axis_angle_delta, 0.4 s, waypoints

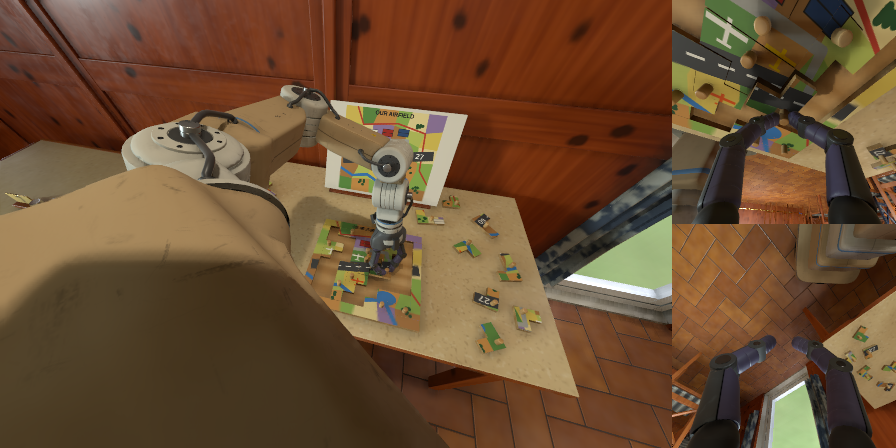R 320 -342 318, 0 0 -100, 0 100 0, 18, tips 0 -17 146, 0 17 147. L 325 247 50, -5 -27 -96, 99 -16 0, 7, tips 0 12 145, 0 -11 146. Base. Head 59 51. Camera 58 65 614, 32 54 -78, 86 -51 0

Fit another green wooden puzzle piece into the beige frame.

right position: 0.0 0.0 0.0; gripper: 1.8; thumb: 0.0 0.0 0.0; index: 0.0 0.0 0.0
left position: -0.1 0.0 -0.6; rotation: 0.95 0.32 0.00 0.7; gripper: 0.0; thumb: 0.0 -0.9 -0.4; index: 0.0 1.4 -0.6
base: 0.0 0.0 0.0
